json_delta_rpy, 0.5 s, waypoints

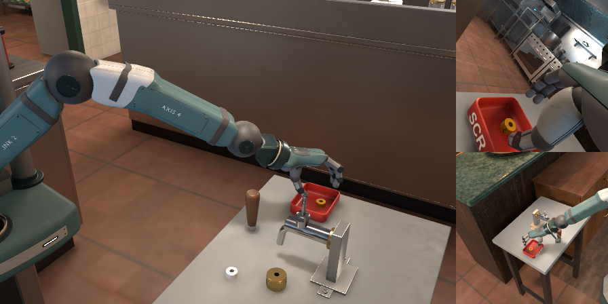R 554 575 898, 26 28 -92, 61 69 38, 59, tips 15 9 124, 24 83 126, 7 82 125. Camera 969 -236 1490, -57 66 -49, 76 65 -1

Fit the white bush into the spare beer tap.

{"arm": {"position": {"x": -3.2, "y": -85.2, "z": 58.7}, "rotation": {"roll": -0.9, "pitch": 1.0, "yaw": -4.6}, "thumb": {"thumb_x": -0.3, "thumb_y": 1.0, "thumb_z": 0.5}, "index": {"index_x": 0.0, "index_y": 1.4, "index_z": -0.1}, "middle": {"middle_x": 0.0, "middle_y": 1.2, "middle_z": -0.1}}}
